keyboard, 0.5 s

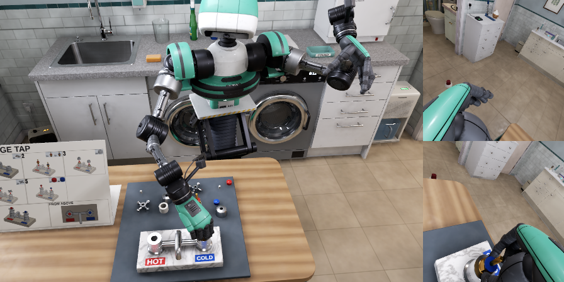R -31 813 571, 6 100 6, 67 0 -74, 13, tips 15 26 124, 15 64 125, 7 44 74, -10 40 66, -21 39 59. L 386 442 829, -50 63 -60, -84 -19 50, 96, tips 15 12 123, 21 -106 124, 4 -106 125, -13 -107 122, -28 -104 102. Base. Camera 923, -1 63 78, 100 1 0

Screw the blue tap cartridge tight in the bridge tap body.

R> a1 f2 e42 x13 thumb 3 30 -10 index 4 -24 -12 middle 0 0 -4 ring 0 0 -4 little 1 1 -4
